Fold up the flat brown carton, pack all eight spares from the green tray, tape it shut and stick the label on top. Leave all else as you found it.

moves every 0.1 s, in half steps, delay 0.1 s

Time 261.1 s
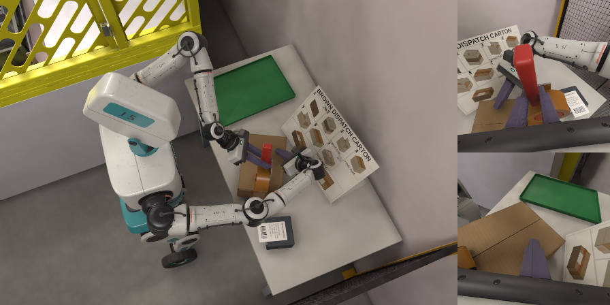C567 R542884411456569558579499561000e511821332 L527839382575563480487484402022e460765461

R501528493497500500500 L503516525497500503500
R501530493 L506516548494500503500
L509518559493500504500e478514557
L509518559493500504500e474514555
L509518556493500504500e474516553
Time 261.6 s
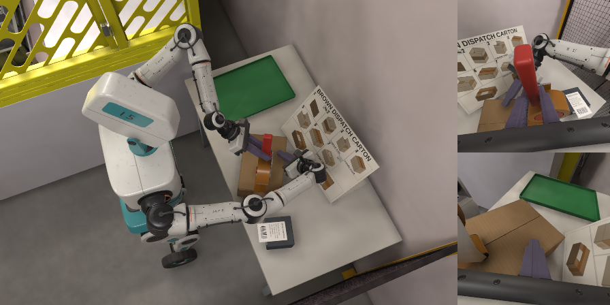C567 R542884411456568559579499561000e510822333 L528839393575561475487477404022e454768474

L509518559493500504500
L509518559496500504500
L509518559496498504500
L511518558494498503500
L512518559494500503500e465510536
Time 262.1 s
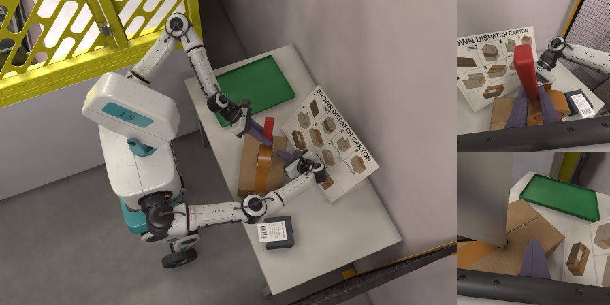C567 R542884411456568559579499561000e510822333 L530840407574559469487467406022e445774489

L511520561493500504500e464512534
L509522559493498504500e468518533
L511524558490498504500e469516529
L511526558493500504500
L511524561494500503500
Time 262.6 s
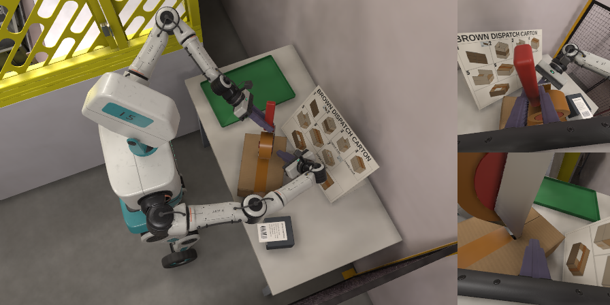C567 R542884411456568559579499561000e510822333 L532841422573556460487454412022e434777499

L511526561496498504500e475516520
L512526559494498506500e479516516
L511526558494500506500e482508510
L512524556497500503500e485512510
L512522551500498503500e482540521
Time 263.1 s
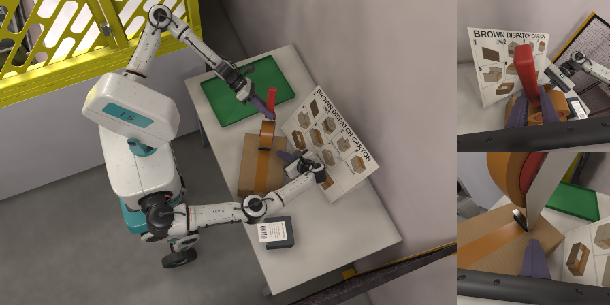C567 R542884411456568559579499561000e510822333 L534843436572552453488443419022e426781503

L512522554499500504500
L512522559496500501500
L511522552496500501500
L509518531
hold
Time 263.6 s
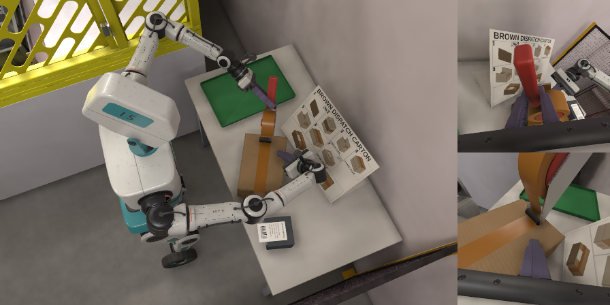C567 R542884411456568559579499561000e510822333 L535845448571549449490436424022e420797510

hold
L510524535494502503500
L516536566480504506500
L516544575473502505500
L515544565473500505500
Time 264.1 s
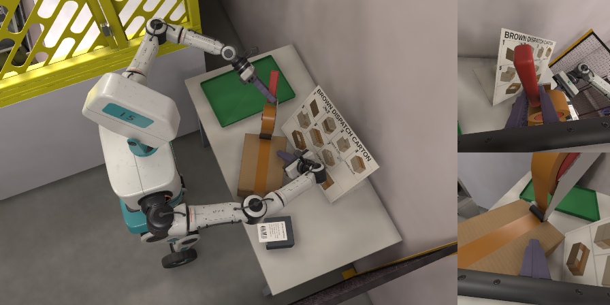C567 R542884411456568559579499561000e510822333 L537849458569541440490424436022e418811510

L513546552473498505500e507568490
L512550545472498506500e510572484
L512552542469498506500e515570479
L512552539472498506500e524570473
L513556541470498507500e535566464
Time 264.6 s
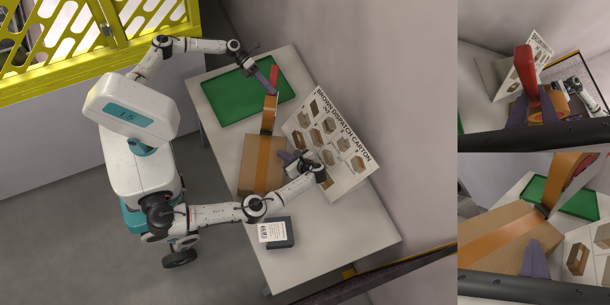C567 R542884411456568559579499561000e510822333 L539860471567523430493407463022e422830505

L512558542469500506500e548562454
L509544528477498503500e541546464
L506530508489498503500e518526479
L504512493e501516490
L500506483e493514496
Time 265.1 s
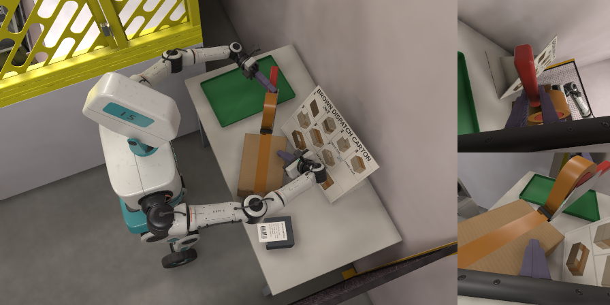C567 R543884411456568559579499561000e510822333 L540871477567516427497403476022e429841498

L501500482e489512497
L500502483e493512496
L500510483493502499500
L501520484
L501524484
